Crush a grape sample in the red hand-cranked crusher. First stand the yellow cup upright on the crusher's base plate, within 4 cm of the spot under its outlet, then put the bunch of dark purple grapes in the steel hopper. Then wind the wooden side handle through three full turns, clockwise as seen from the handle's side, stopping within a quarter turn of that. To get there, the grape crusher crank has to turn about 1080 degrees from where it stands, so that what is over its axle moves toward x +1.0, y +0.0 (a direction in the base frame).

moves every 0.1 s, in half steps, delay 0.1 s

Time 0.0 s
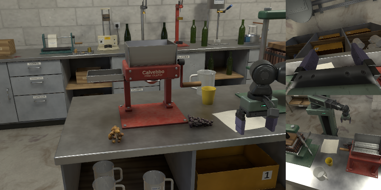C519 R588599436500600500401500484094e612550431

hold
B500505500
B500516500
B500531500
B500544500
B500553500
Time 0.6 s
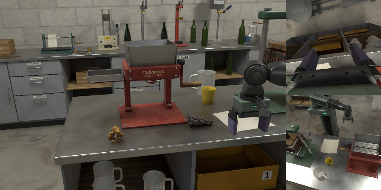C519 R576599434500600500401500484094e600550429

B500556500
B500554500
B500547500
B500535500
B500520500
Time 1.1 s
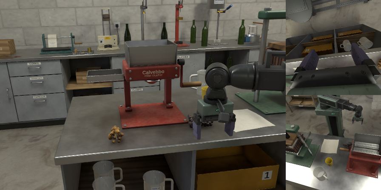C519 R551599430500600500401500484094e577550425

hold
hold
hold
hold
hold
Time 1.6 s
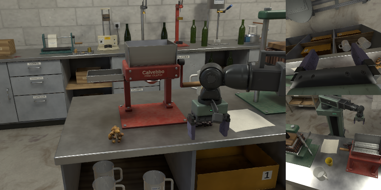C519 R548599430500600500401500484094e572550424

hold
R515500541508496505500
R532498586519494511500
R541496610523494513500
R542494616525492512500
R544492619525490512500
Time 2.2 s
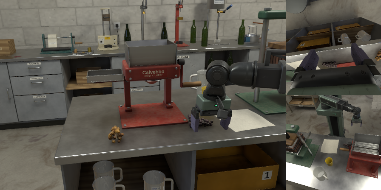C519 R555598448492599512402495479094e583550435

R546488619525492512500
R546488619525492510500
R546486617525492508500
R546486619523492509500
R546484617522492507500
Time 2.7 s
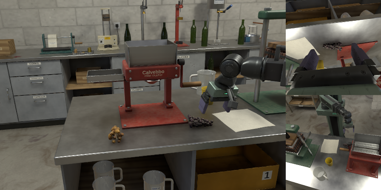C519 R567596481480593532405490469094e598550453

R546484617522492505500
R546484617520494505500
R546484619520494505500
R546484619520494503500
R546484617520494501500
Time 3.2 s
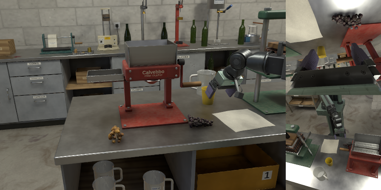C519 R579592513473585546408492461094e610550474

R546484617518494501500
R542484618518494501500
R539484614518494499500
R532486598514496499500
R525490575510498499500
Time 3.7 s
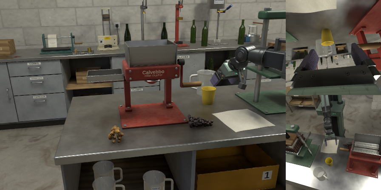C519 R590588543469577557411498455094e618550496

R515494543
R505496514504500500500
hold
R500500500
hold
